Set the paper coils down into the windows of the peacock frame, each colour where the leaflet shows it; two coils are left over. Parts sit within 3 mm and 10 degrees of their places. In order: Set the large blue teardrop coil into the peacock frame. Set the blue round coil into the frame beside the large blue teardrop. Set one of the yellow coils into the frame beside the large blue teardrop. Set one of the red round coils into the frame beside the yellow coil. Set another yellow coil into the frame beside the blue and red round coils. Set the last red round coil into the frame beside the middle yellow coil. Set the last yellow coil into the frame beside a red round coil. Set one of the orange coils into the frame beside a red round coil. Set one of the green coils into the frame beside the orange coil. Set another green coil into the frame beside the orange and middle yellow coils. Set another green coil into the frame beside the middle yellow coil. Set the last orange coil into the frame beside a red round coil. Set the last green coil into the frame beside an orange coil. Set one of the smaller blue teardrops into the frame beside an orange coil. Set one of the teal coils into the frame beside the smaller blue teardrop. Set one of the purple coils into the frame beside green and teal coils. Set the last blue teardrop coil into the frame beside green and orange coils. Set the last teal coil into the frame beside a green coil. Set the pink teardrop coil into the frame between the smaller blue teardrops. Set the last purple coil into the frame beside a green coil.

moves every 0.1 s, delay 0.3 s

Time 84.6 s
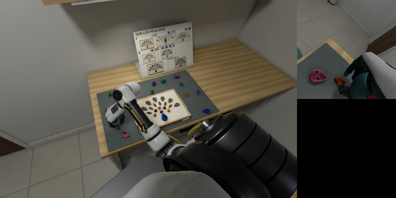C552 R461665334500600500413500451010t515529624i515565626m506544574r491540566l479539560e523631284 E460552

R500505498i500501500
R500508499
R500508499
R499505499
hold
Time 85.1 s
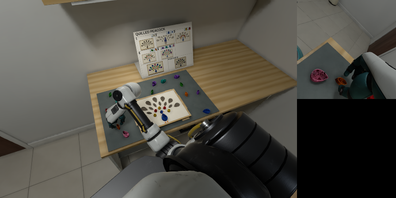C552 R461666334500600500414500449013t515527624i515566625m506544574r491540566l479539560e523631284 E460552

hold
hold
Rt500504500i500494500
hold
